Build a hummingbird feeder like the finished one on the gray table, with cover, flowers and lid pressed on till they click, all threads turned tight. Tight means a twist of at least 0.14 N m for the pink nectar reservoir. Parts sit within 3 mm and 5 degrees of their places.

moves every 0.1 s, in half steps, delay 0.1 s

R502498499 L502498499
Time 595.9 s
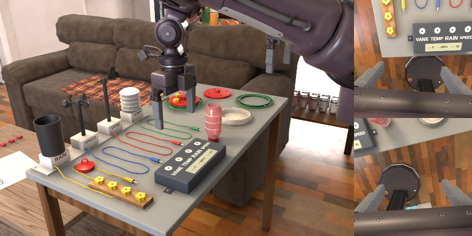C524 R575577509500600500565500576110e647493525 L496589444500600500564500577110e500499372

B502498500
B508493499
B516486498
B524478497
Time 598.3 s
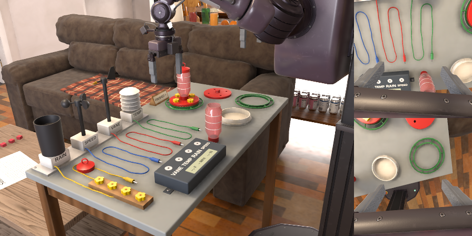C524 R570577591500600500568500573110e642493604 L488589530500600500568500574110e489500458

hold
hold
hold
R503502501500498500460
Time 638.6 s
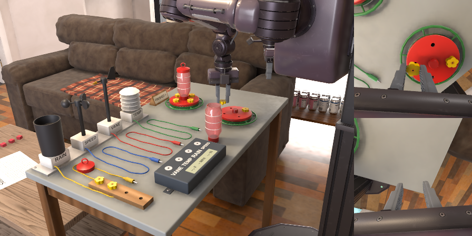C524 R594616607500600500517500598038e664527608 L543626565500600499600500504025e504526510

L544522543
L522528519
L506518506
hold
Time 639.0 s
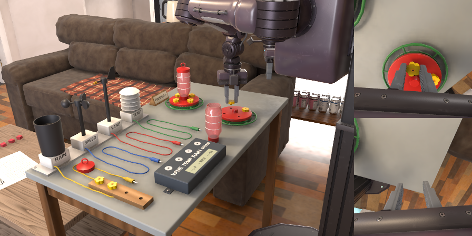C524 R594616607500600500517500598038e664527608 L549631571500600500600500504025e510531516

hold
hold
hold
hold
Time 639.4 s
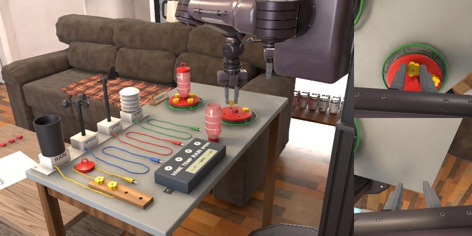C524 R594616607500600500517500598038e664527608 L549631571500600500600500504025e510531516

L500498496
L498500494
L498500494
hold
hold
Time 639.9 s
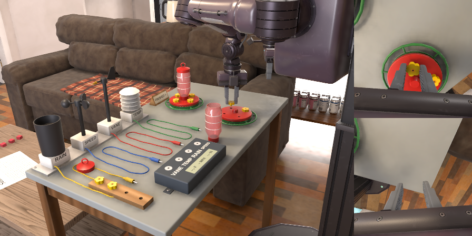C524 R594616607500600500517500598038e664527608 L549631571500600500600500504025e510531516

hold
L501508497
L502518499
L502520499
L501518497
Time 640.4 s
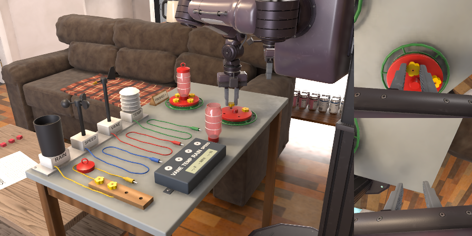C524 R594616607500600500517500598038e664527608 L549634571500600499600500504025e511533517

L501516497
L501514497
L501514497
L500512496
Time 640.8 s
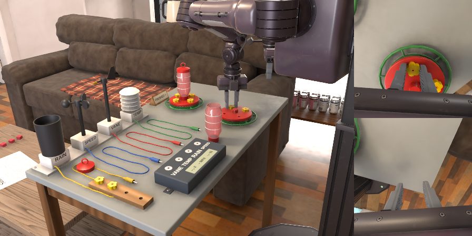C524 R594616606500600500517500598038e664527608 L549635571500600500600500504025e511534517

L500504496
L500496496
L500494496
hold
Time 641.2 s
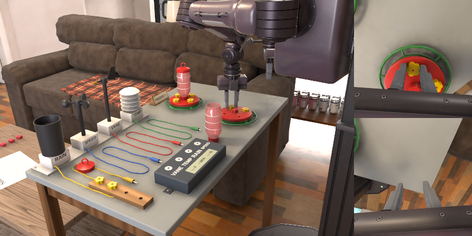C524 R594616607500600500517500598038e664527608 L549635571500600500600500504025e511534516

L501494497
hold
hold
hold
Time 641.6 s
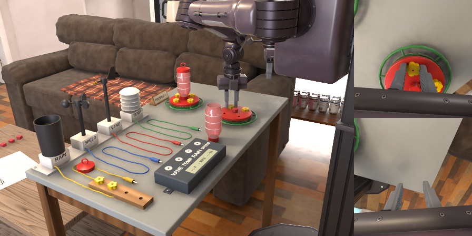C524 R594616607500600500517500598038e664527608 L549635571500600500600500504025e511534516

L501500497
L501502497500500500510
hold
hold
hold
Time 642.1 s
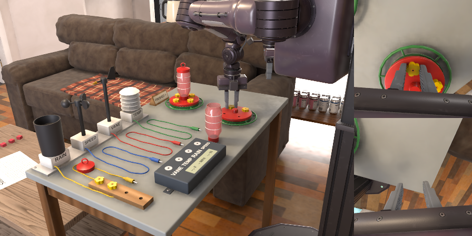C524 R594616607500600500517500598038e664527608 L549635571500600500600500504032e511534517

hold
hold
L498472494e497478499
L492448488
L466454462
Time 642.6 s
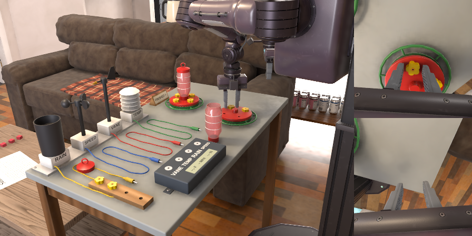C524 R594616607500600500517500598038e664527608 L549631571500600500600500504035e509530515

L441474434500500500504
L425488420
L423496417e438484421
L425498417e445484419
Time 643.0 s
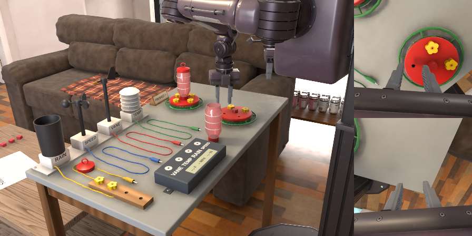C524 R594616606500600500517500598038e664527608 L536626557500600500600500504039e495526500

L425498420e453484416
L425500417
L423500417
L423500417
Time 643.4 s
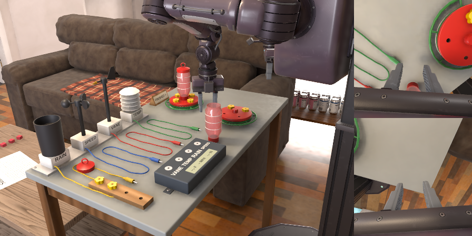C524 R594616607500600500517500598038e664528608 L519626539500600500600500504039e485523479

L424498416e479490401
L426498414e488486403
L428500413
L430500414
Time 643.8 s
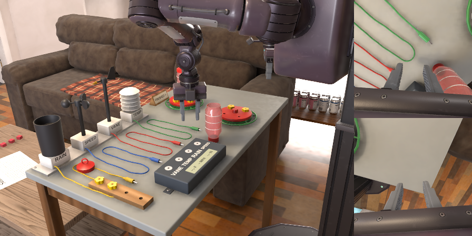C524 R594616606500600500517500598038e664527608 L502626521500600500600500504039e482521456

L430500414e508518395
L431500411e517522397
L431500407e524516401
L433498410e529508412
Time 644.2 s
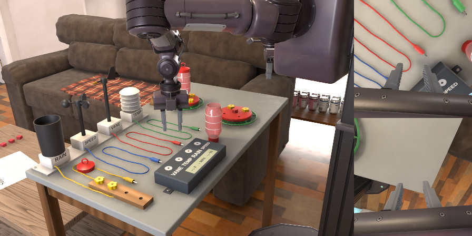C524 R594616606500600500517500598038e664527608 L487626501500600500600500504039e486525432

L436498408
L437498410
L439500409
L438500407
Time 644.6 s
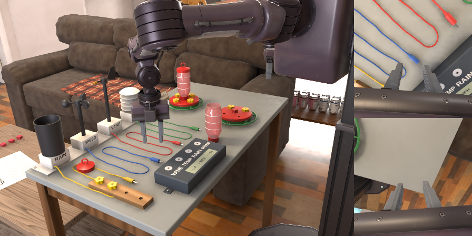C524 R594616606500600500517500598038e664527608 L473626481500600500600500504039e495528415

L438498407
L439498409
L440502410
L443512415
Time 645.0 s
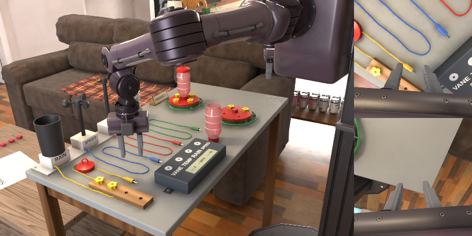C524 R594616606500600500517500598038e664527608 L459626461500600500600500504039e502532406

L451524427
L468530454
L486530478
L497518492
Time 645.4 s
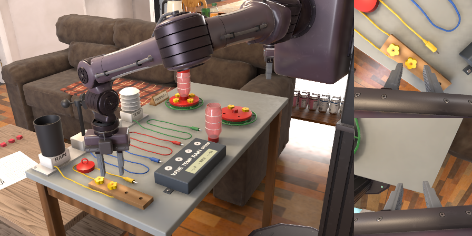C524 R594616606500600500517500598038e664527608 L449632448500600500600500504039e502532406

hold
L503498501
hold
hold
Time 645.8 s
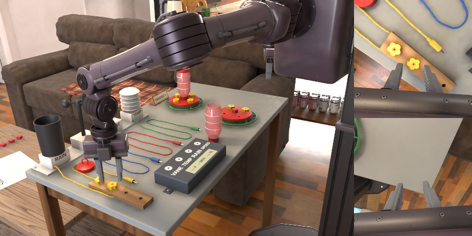C524 R594616606500600500517500598038e664527608 L449634447500600500600500504039e502532406

hold
hold
L504498502
L505498504
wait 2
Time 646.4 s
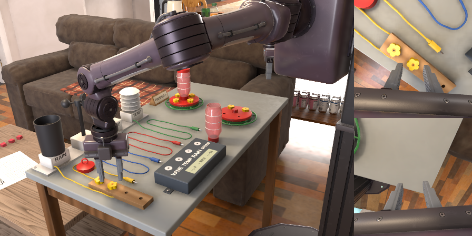C524 R594616606500600500517500598038e664527608 L449634448500600500600500504039e502532406

hold
L502510499
L502524499
L502526499
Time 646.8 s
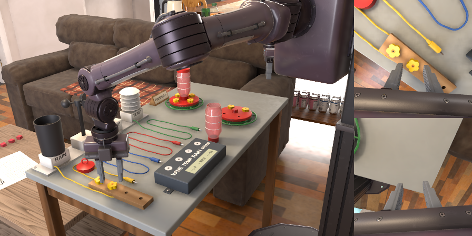C524 R594616606500600500517500598038e664527608 L449637448500600500600500504039e501532407

L502520499
L503510498
hold
hold
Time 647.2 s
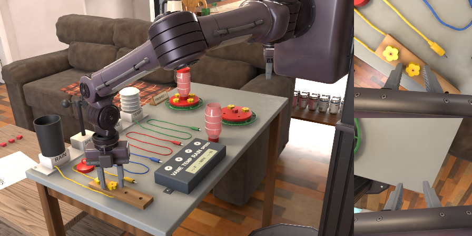C524 R594616606500600500517500598038e664527608 L449640448500600500600500504039e500532408

L502498499500500500461
hold
hold
L503498501
hold
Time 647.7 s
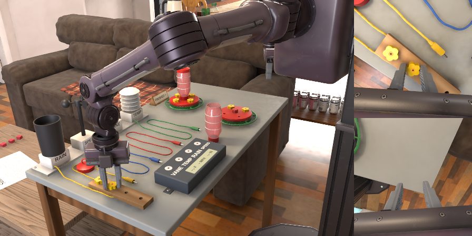C524 R594616606500600500517500598038e664527608 L449640448500600500600500504026e500532408

hold
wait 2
L503472501
L505448508500502500500
L519448537500504500500
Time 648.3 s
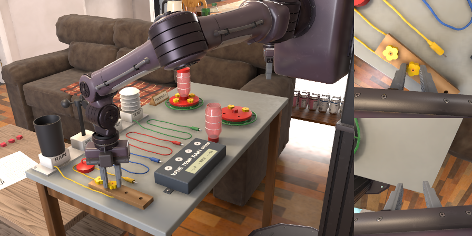C524 R594616606500600500517500598038e664527608 L449636448500600500600500504025e501532406

L535462570500504500500
L544478591500504500500
L547490596500506500500
L550494596500506500500
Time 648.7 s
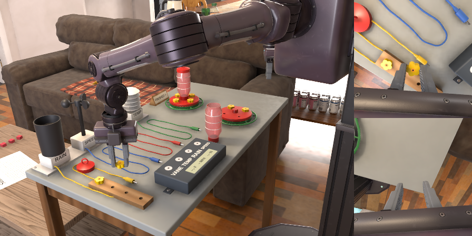C524 R594616606500600500517500598038e664527608 L457629464500600500600500501025e498531411

L548494597500506500500
L549496595502506499500
L548496597502504499500
L550494596500504500500e464490578
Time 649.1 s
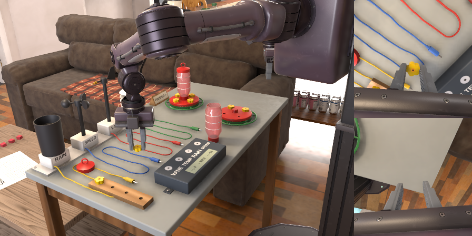C524 R594616606500600500517500598038e664527608 L466629482500600500600500497025e492530420

L553494594500506500500e467488578
L557494589500506500500e473492579
L565494587502506499500e478496581
L571496581e484498582
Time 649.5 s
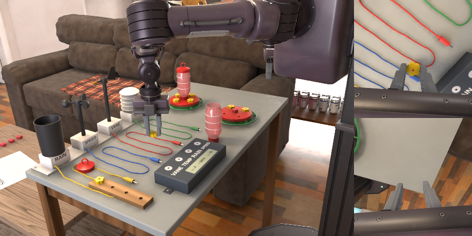C524 R594616606500600500517500598038e664527608 L479628506500600499600500492025e484528441

L576496575500504500500
L581494567500506500500
L587494561500506500500
L592496555502506499500
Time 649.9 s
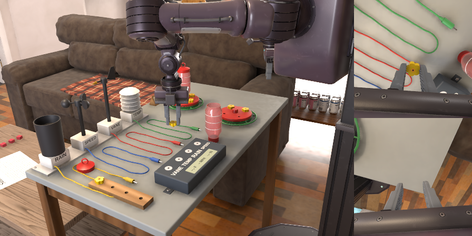C524 R594616606500600500517500598038e664527608 L496627522500600500599500489025e482528459

L596496550502506499500e508502583
L597496544500506500500
L598496542
Re498500501 L600496541502504499500e526498588
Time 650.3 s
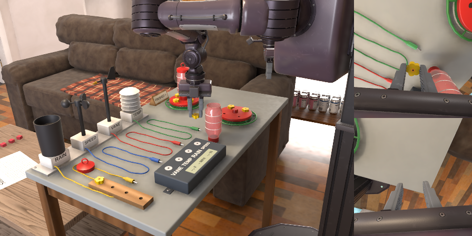C524 R594616607500600500517500598038e664526608 L517626533500600499599500484025e484530477

L599494539502506499500e536484593
L599494539500506500500e540492591
Re497502502 L597496540500506500500e546508587
L591506539e548518578
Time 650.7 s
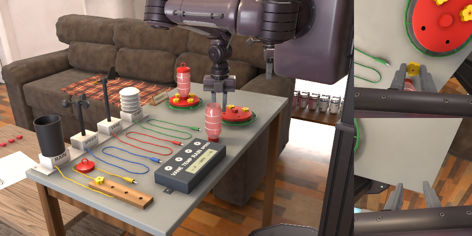C524 R594616607500600500517500598038e664526608 L539625543500600500598500481025e493528497

L580516532502504499500e548522567
L553522520
L526526507
L510518501
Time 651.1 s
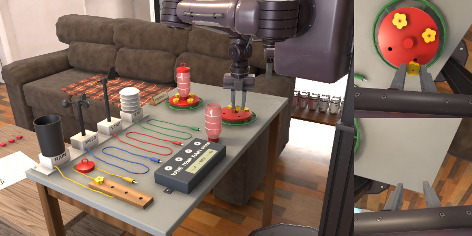C524 R594616607500600500517500598038e664527608 L554629549500600500598500478025e501533507

hold
hold
hold
hold
hold
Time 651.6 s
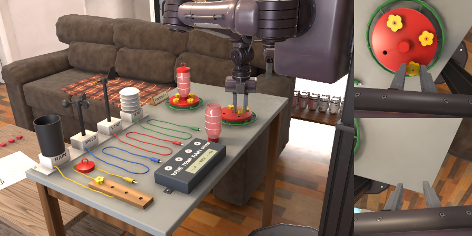C524 R594616607500600500517500598038e664527608 L554631550500600500598500478025e501534507

hold
L497500495
hold
L500498496
hold
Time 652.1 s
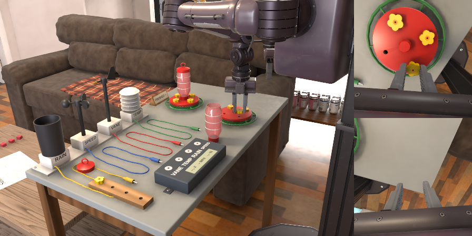C524 R594616607500600500517500598038e664527608 L554631549500600500598500478025e501534507

hold
L499510498
L498520497
L500522496
L501518497
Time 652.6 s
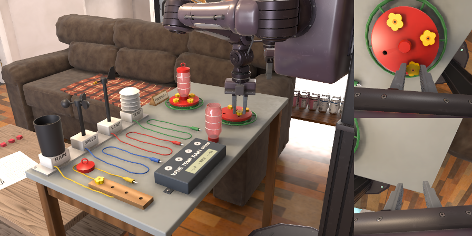C524 R594616607500600500517500598038e664527608 L554634549500600500598500478025e501536507

L502516499
L501514497
L501514497500500500500
hold
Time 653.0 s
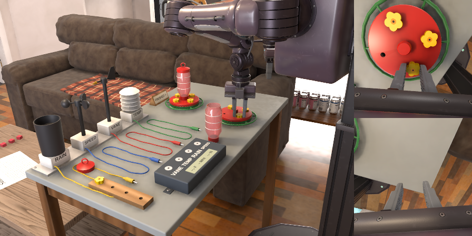C524 R594616606500600500517500598038e664527608 L554636549500600500598500478025e501536507

L501504497
L501496497
L501494497
hold
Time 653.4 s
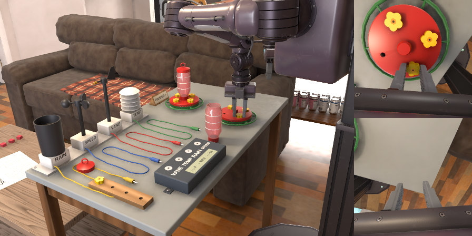C524 R594616607500600500517500598038e664527608 L554635549500600500598500478025e501536507

hold
hold
hold
L500500500
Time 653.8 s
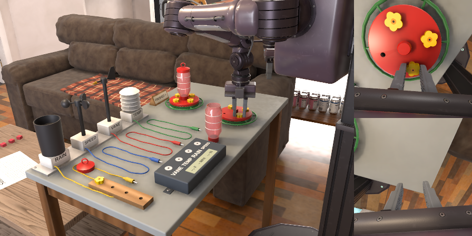C524 R594616607500600500517500598038e664527608 L554635549500600500598500478025e501536507

L500502500500500500510
hold
hold
hold
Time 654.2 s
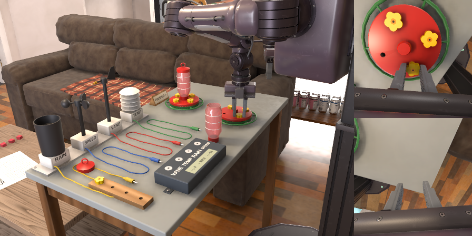C524 R594616607500600500517500598038e664527608 L554635549500600500598500478025e501536508

hold
hold
hold
L501500497
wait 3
L498472497
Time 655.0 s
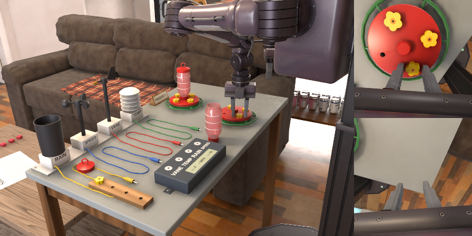C524 R594616607500600500517500598038e664527608 L554636549500600499598500478035e501537508

L488448493e489468490
L455454481e468462466
L421472470500500500504e451468439
L401488464
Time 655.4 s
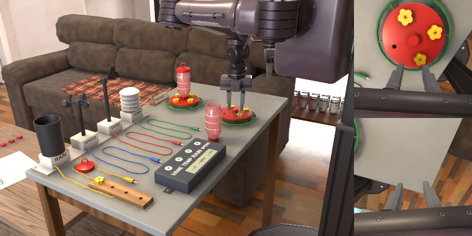C524 R594616607500600500517500598038e664527608 L545627546500600500598500478035e495529500

L397496462
L396500460
L398498463
L397500462e474486422
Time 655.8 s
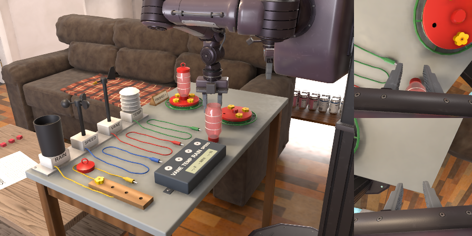C524 R594616606500600500517500598038e664527608 L522626538500600500598500478039e486527481

L397500462e481486429
L398498459e485488429
L400498455e489492431
L402498451e493494433
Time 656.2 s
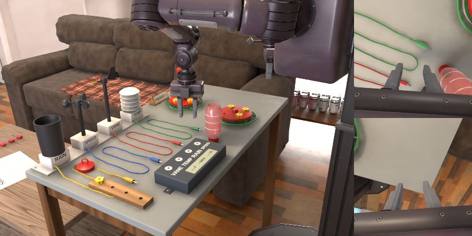C524 R594616606500600500517500598038e664527608 L499627529500600500598500478039e482525465

L405498445501500502500e497494436
L411500436e500498433
L415500431e503498438
L423500424e507500436
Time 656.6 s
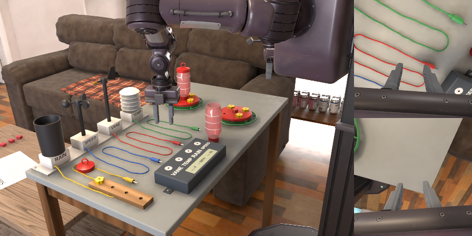C524 R594616606500600500517500598038e664527608 L479627516500600500598500478039e482523450

L426498419e510500434
L434498412e513502439
L439498409
L444500405
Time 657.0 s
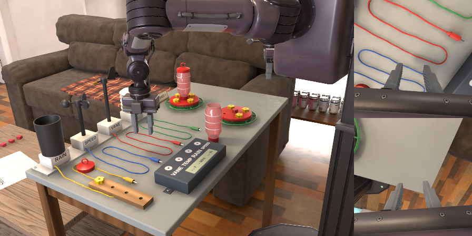C524 R594616606500600500517500598038e664527608 L464626497500600500598500478039e486524434

L446500404e522518438
L446498404
L446498404
L447498406
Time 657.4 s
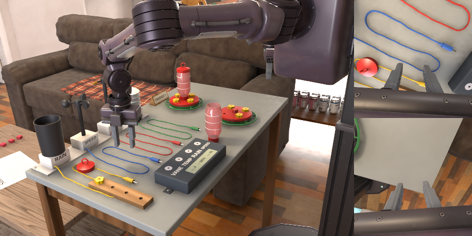C524 R594616606500600500517500598038e664528608 L453627479500600500598500478039e490527423

L448502408
L451512413
L457524425
L473530451
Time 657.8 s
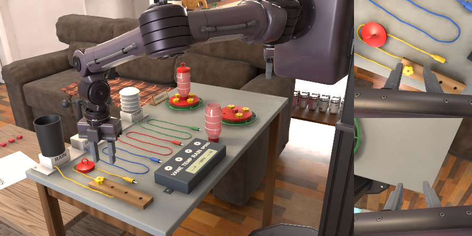C524 R594616606500600500517500598038e664527608 L440630457500600500598500478039e494530416

L489530479
L498518494
hold
hold
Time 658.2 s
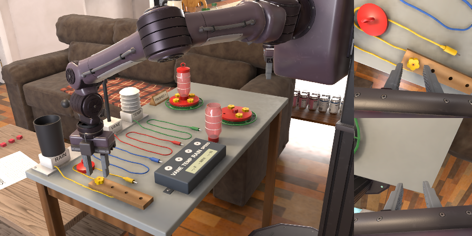C524 R594616606500600500517500598038e664527608 L439634454500600500598500478039e494530417

hold
hold
hold
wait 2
L504498502
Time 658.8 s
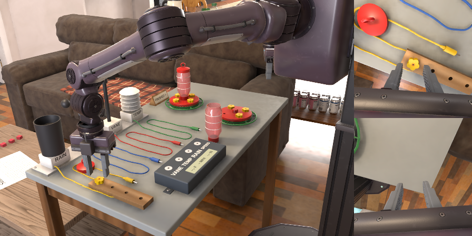C524 R594616606500600500517500598038e664527608 L439634454500600500598500478039e494530417

hold
hold
hold
L503512498
L503524498
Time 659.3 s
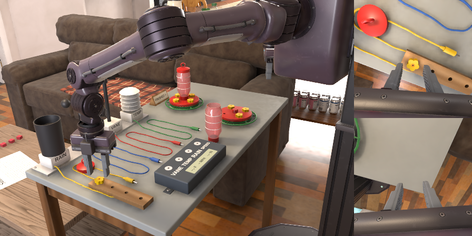C524 R594616606500600500517500598038e664527608 L439634455500600500598500478039e493531417

L502524499
L501520502
L503510501
hold
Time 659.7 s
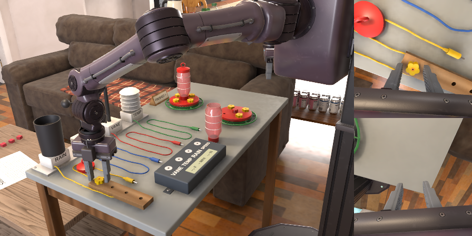C524 R594616606500600500517500598038e664527608 L439640455500600500598500478039e492532419

hold
L502498499500500500461
hold
hold
